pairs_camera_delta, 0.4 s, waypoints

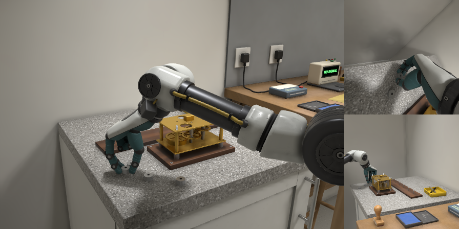R -104 117 683, 0 95 33, -97 -8 22, 13, tips 15 31 124, 23 59 125, 6 60 125, -10 40 59, -21 40 53. Base. Camera 1227, 0 -95 -32

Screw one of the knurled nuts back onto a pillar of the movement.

position x=+6 y=-76 z=-22 rotation rx=+0.0 ry=-3.8 rz=-1.2 grip=-13 thumb thumb_x=+0 thumb_y=+7 thumb_z=-2 index index_x=-1 index_y=-4 index_z=-1 middle middle_x=+0 middle_y=-3 middle_z=-1 ring ring_x=+0 ring_y=+2 ring_z=-2 little little_x=+0 little_y=+1 little_z=-1 | base forward=+0 left=+0 turn_left=+0.0
